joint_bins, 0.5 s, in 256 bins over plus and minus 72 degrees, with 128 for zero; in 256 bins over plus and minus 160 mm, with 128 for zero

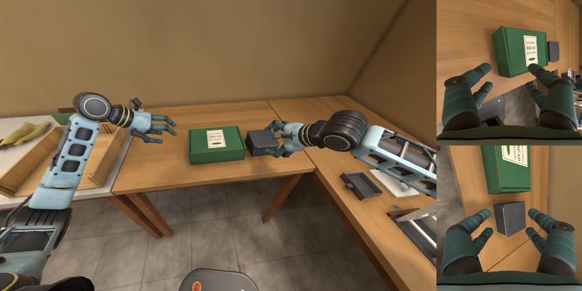R joints 74 66 -69 124 67 -58 49, 528 -156 174, 60 38 -71, 74 6 67, 60, tips 19 -38 131, 19 38 131, -19 38 131, -19 -38 131. L joints 32 43 -7 109 73 -90 128, 535 234 176, 44 -51 -74, 0 -82 57, 59, tips 18 38 131, 19 -37 131, -19 -38 131, -19 38 131. Torso joints 626. Base. Head 4 45. Camera 134 6 528, 70 6 -71, 8 -100 0

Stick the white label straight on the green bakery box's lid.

done
